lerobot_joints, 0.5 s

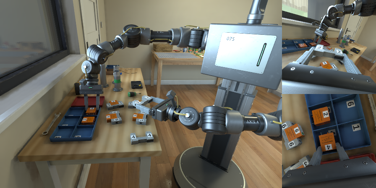R joints 95 49 -124 55 -44 32 -116, 646 -522 22, 28 28 -92, 70 -71 0, 45. L joints 54 -2 -63 67 -31 16 -138, 541 -247 114, 0 -100 -6, -100 0 -1, 89. Torso joints 718. Camera 1023 124 445, -69 -58 -43, -65 76 3
{"right_j1.pos": 95.0, "right_j2.pos": 49.3, "right_j3.pos": -124.3, "right_j4.pos": 54.6, "right_j5.pos": -44.3, "right_j6.pos": 32.1, "right_j7.pos": -116.4, "right_grip.pos": 41, "left_j1.pos": 53.5, "left_j2.pos": -2.3, "left_j3.pos": -63.0, "left_j4.pos": 66.6, "left_j5.pos": -30.9, "left_j6.pos": 16.0, "left_j7.pos": -138.4, "left_grip.pos": 81, "t1.pos": 718.3}

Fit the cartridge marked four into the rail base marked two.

{"right_j1.pos": 101.2, "right_j2.pos": 51.4, "right_j3.pos": -124.9, "right_j4.pos": 60.7, "right_j5.pos": -48.4, "right_j6.pos": 32.3, "right_j7.pos": -118.4, "right_grip.pos": 31, "left_j1.pos": 54.1, "left_j2.pos": -2.2, "left_j3.pos": -63.2, "left_j4.pos": 67.4, "left_j5.pos": -31.6, "left_j6.pos": 14.5, "left_j7.pos": -137.4, "left_grip.pos": 72, "t1.pos": 718.3}
